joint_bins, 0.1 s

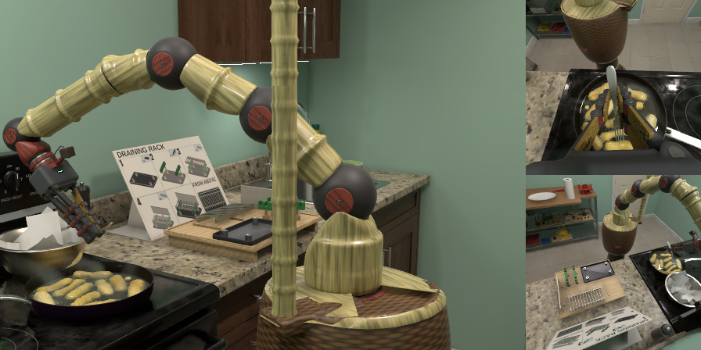R joints -40 46 7 66 4 103 9, 451 382 169, -56 -37 -74, -51 86 -5, 13. Torso joints 273. Base. Camera -945 851 579, 82 -54 -20, -55 -83 0

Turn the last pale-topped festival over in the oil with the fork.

122 126 129 130 116 126 113 0 128 128 128 128
